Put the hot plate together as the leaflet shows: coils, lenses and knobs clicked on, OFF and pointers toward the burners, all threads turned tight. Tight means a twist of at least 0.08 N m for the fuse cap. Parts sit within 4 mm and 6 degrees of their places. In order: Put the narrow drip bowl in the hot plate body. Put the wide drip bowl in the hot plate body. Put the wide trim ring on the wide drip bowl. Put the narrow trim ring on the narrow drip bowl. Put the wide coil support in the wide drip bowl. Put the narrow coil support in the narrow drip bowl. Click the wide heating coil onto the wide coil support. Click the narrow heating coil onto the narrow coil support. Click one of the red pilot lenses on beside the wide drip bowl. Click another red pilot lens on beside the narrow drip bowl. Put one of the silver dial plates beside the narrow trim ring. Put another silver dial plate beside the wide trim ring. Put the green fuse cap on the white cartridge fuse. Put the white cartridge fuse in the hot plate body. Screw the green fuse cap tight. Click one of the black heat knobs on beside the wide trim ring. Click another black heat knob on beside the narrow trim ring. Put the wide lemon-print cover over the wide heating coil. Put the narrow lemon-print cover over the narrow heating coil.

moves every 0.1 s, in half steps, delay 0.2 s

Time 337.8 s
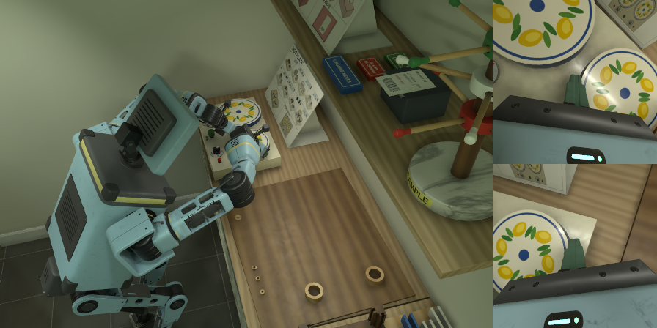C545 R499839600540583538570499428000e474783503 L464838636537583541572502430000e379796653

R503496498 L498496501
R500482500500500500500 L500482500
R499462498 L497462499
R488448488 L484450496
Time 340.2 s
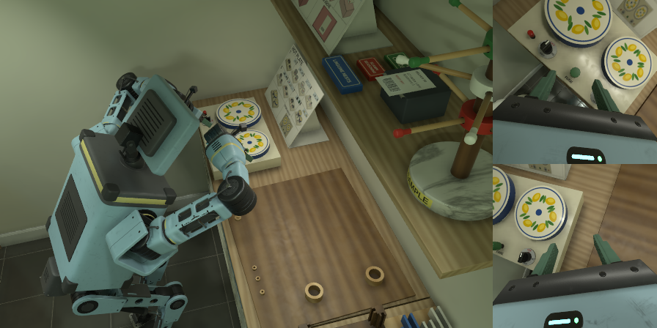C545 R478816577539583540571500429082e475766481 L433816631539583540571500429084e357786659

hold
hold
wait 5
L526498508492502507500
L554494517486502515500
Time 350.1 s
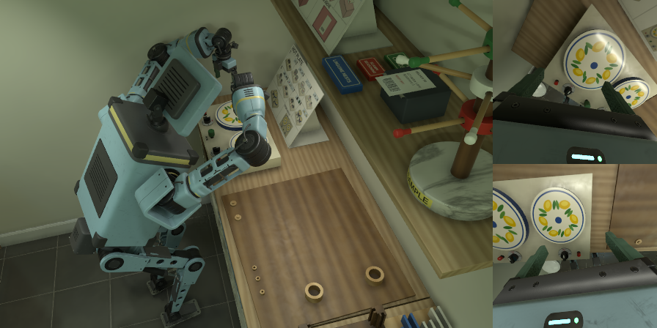C545 R481804603500600500541500409110e488761528 L456803684500600500566500425110e386775698

hold
hold
hold
hold
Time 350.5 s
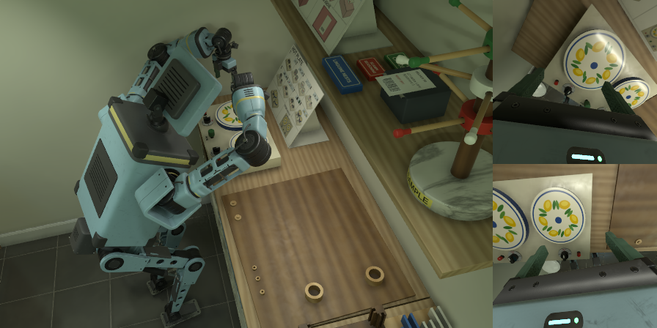C545 R481804603500600500541500409110e488761528 L456803684500600500566500425110e386775698

hold
hold
hold
hold
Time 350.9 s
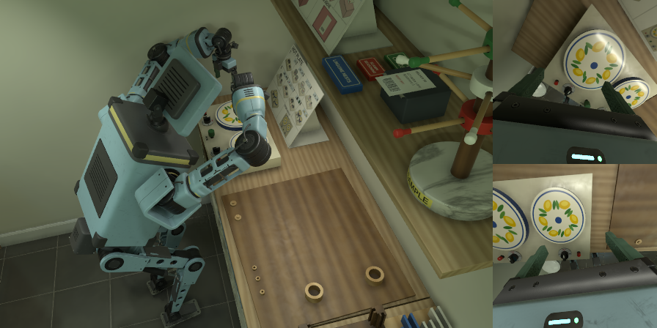C545 R481804603500600500541500409110e488761528 L456803684500600500566500425110e386775698

done
